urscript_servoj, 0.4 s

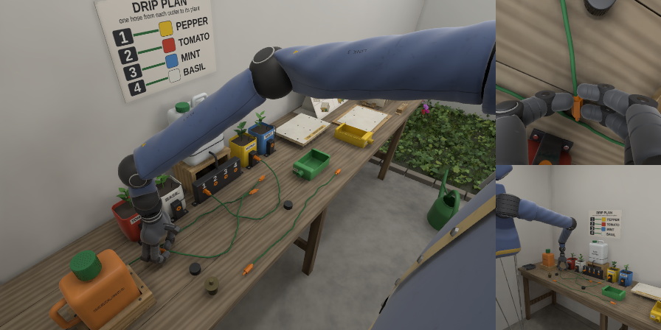R joints 78 -3 -119 66 -60 0 42, 774 162 767, 0 0 -100, -49 87 0, 6, tips 0 -18 158, 15 7 161, -15 14 160. Torso joints 867. Base. Camera 165 292 1566, 61 -51 -61, -65 -76 -2
servoj([1.3694, -0.0486, -2.0726, 1.1449, -1.0385, 0.0068, 0.7340])
rq_move(245)
set_thumb([0.000, -0.018, 0.158])
set_index([0.015, 0.007, 0.161])
set_middle([-0.015, 0.014, 0.160])
set_torso([0.867])
set_base([0.000, 0.000, 0.0000])

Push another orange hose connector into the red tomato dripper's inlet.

servoj([1.3896, -0.0378, -2.0570, 1.1728, -1.0580, 0.0089, 0.7450])
rq_move(255)
set_thumb([0.000, -0.012, 0.156])
set_index([0.015, 0.001, 0.158])
set_middle([-0.015, 0.009, 0.158])
set_base([0.000, 0.000, 0.0002])
